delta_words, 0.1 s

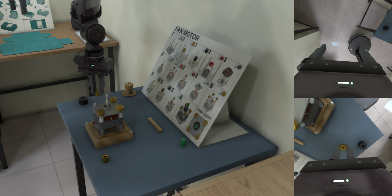R -173 464 958, 1 100 0, -94 0 35, 21. L -515 237 1243, 0 100 0, 66 0 -76, 110. Base. Camera 546, 0 46 89, 100 0 0

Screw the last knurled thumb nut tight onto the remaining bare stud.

R right 3 up 16 near 32 ccw 28 close 21 L right 0 tipaway 0 B500500500
